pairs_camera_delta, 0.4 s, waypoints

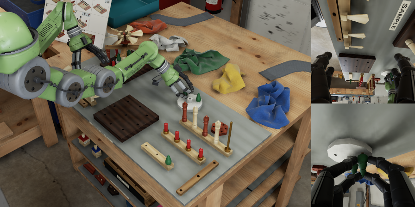R 139 -51 1564, 68 60 42, 8 -63 77, 16, tips 19 -17 146, 18 16 146, -18 6 143, -18 -6 143. L -269 -152 1557, 39 87 29, 67 -49 56, 126, tips 18 74 147, 18 -74 147, -18 -74 147, -18 74 147. Base. Camera 1885, -2 -77 -64

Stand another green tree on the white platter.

R: position x=+0 y=+10 z=+7 rotation rx=-0.1 ry=-0.1 rz=+0.1 grip=-16 thumb thumb_x=+0 thumb_y=+19 thumb_z=-9 index index_x=+1 index_y=-28 index_z=-14 middle middle_x=+0 middle_y=-18 middle_z=-9 ring ring_x=+0 ring_y=+18 ring_z=-9 | L: position x=+1 y=+0 z=+0 rotation rx=+0.0 ry=+0.0 rz=+0.1 thumb thumb_x=+0 thumb_y=+0 thumb_z=+0 ring ring_x=+0 ring_y=+0 ring_z=+0 | base forward=+0 left=+0 turn_left=+0.0
